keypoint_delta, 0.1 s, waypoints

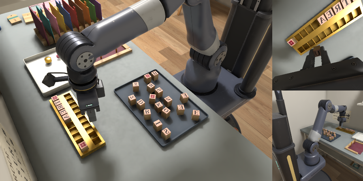R -125 527 393, 0 100 0, -29 0 96, 19. Base. Camera 1390, 0 74 68, 100 0 0

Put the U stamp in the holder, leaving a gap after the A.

R445501473507500508491500491 B500500500
